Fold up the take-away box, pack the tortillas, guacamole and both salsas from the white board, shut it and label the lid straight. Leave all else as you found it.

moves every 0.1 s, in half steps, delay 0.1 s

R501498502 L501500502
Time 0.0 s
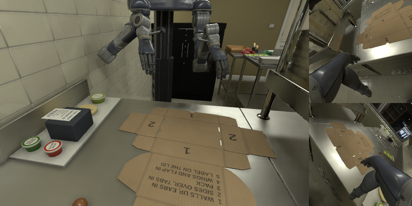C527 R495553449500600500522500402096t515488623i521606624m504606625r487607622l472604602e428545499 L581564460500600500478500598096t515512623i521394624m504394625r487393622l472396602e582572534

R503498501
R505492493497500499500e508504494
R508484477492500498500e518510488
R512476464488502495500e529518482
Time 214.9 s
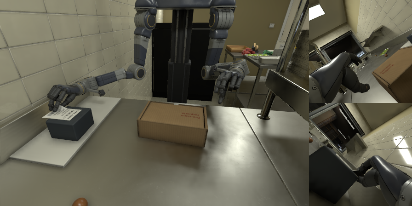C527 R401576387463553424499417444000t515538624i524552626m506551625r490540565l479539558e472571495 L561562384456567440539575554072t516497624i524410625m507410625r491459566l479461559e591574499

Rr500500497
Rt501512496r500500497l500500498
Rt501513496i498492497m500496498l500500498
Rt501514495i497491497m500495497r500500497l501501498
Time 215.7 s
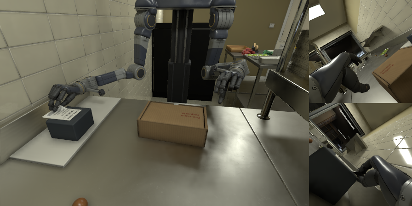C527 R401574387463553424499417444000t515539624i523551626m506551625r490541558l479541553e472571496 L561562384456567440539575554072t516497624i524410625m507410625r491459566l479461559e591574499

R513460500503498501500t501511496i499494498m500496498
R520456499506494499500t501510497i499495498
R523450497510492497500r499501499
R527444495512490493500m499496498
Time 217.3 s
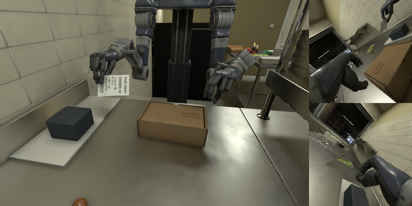C527 R458547385477577440473436428000t515540624i524551625m506551625r490543556l478542550e481573496 L551563381463585463566552554052t515486624i524419625m507419625r491459566l479461559e593573478

R610522511479508507500 L464500492516522475500t500496500i500505500m500505500
R608528508474504511500 L463500490517522477500i500505500m500505500
R603532506473502512500t501512496i498494498 L463500490517522477500t500496500i500505500m500505500
R593532500476502510500t501510496m500495497 L464500492516522480500i500505500m500505500
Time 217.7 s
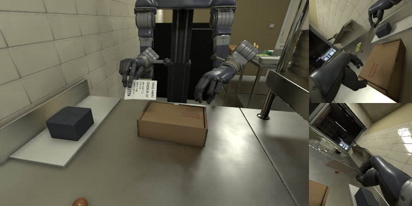C527 R482553387469563429476422442000t515540624i524551625m506551625r490543556l478542550e486574508 L544564380474595481582532547042t515482624i524425625m506425625r491459566l479461559e593567460

R579528494480502509500t501509497i499495498 L467500493515520481500t500497500i500505500m500505500
R560524493483500507500i499495498m500496498 L471500493513516482500t500497500i500505500m500505500
R544518493487500505500 L477500494510514485500t500497500i500505500m500505500
R527510495492500502500 L483498498507510492500t500496500i500505500m500505500
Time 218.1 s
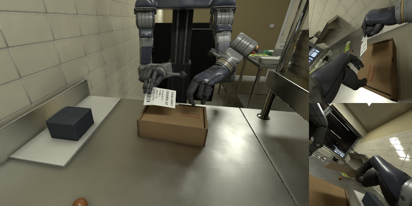C527 R497558385466551421480414453000t515540624i524550625m506551625r490543556l478542550e486574508 L537564378486599495592515537031t515478624i524432625m506432625r491459566l479461559e591560448

R512502501 L492498502503504496500t500496500i500505500m500505500
Lt500496500i500505500m500505500
Lt500496500i500505500m500505500
Lt500496500i500505500m500505500
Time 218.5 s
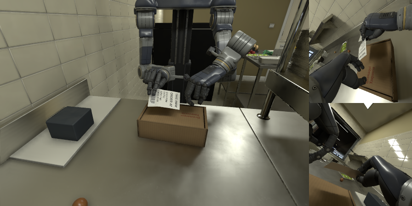C527 R498558385466551421480414454000t515540624i524550625m506551625r490543556l478542550e486574507 L537564378487599495592514536021t515474624i524438625m506438625r491459566l479461559e591559447

Lt500496500i500505500m500505500
Lt500496500i500505500m500505500
R494500501 Lt500496500i500505500m500505500
Lt500496500i500505500m500505500
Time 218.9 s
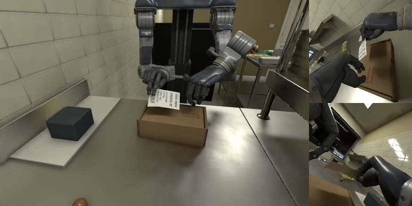C527 R497559385466551421480414453000t515540624i524550625m506551625r490543556l478542550e486574507 L537564378487599495592514536009t515469624i524444626m506445625r491459566l479461559e591559447

Lt500496500i500506500m500505500
Lt500496500m500504500
L501498502t500496500
Lt500496500
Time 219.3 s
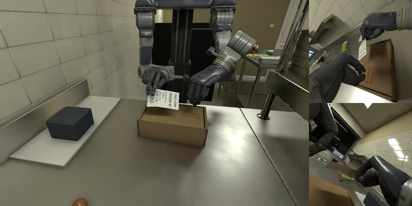C527 R497559385466551421480414454000t515540624i524550625m506551625r490543556l478542550e486574507 L537564378487599495592514536000t515465624i524449626m506449625r491459566l479461559e591559447

R505514509498504501500 Lt500495500
R508534516498508501500 Lt500495500
R513546520500508500500 Lt500495500
R514550522500506500500 Lt500497499i499502499m500502499
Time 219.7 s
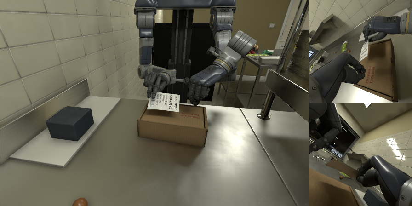C527 R498565387462550422478413455000t515540624i524550625m506551625r490543556l478542550e486574508 L537564378487599495592514536000t515460625i524449626m506449625r491459566l479461559e591559447

R511546521500504500500 Lt501487495i498507497m499507496r500500498l500500499
R508534519 Lt502481492i497510496m499509495r500500497l501500497
R507518512 Lt501490497i499505498m499505498
Lt500498500i500501500m500501500r499500497l501499497
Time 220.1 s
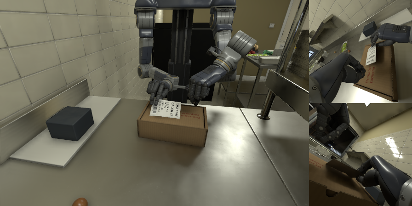C527 R500573391461550423477413455000t515540624i524550625m506551625r490543556l478542550e486574511 L537564378487599495592514536000t515457624i524450625m506451624r491460564l479461557e591559447

Lr499500497l500500497
Lt500498499l500500498
Lm500501499r500499498l500499499
Lr500499500l500499501
R499498503 Lt500496499i499502499
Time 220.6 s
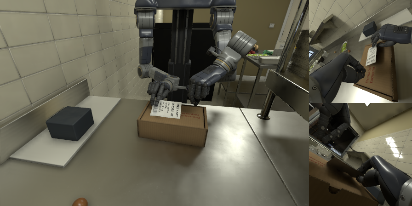C527 R500573391461550423477414455000t515540624i524550625m506551625r490543556l478542550e486574511 L537564378487599495592514536000t515459624i524450626m506450625r490459561l479460554e591559447

hold
hold
L480504509r500500499
L458510515t500497499l500500499
